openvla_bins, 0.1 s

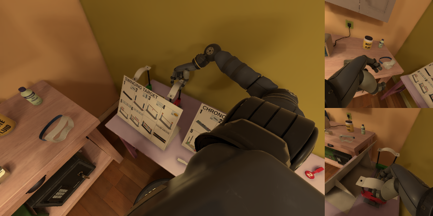R 77 -120 686, -24 83 50, -85 -43 31, 18, tips 16 24 124, 15 69 125, 6 45 63, -10 43 56, -22 42 51. L -497 249 353, 48 -21 86, 82 47 -34, 38, tips 15 -20 124, 24 -73 126, 6 -73 125, -10 -40 66, -21 -39 59. Base. Head -40 54. Camera 709, 0 -58 -81

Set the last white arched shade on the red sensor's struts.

128 128 129 128 128 128 7 128 128 128 128 128 128 128 128 128 128 128 128 128 128 128 128 128 128 128 128 128 101 128 128 128 128 128 128 128 128 128 128 128 128 128 128 128 128 128 128 128 128
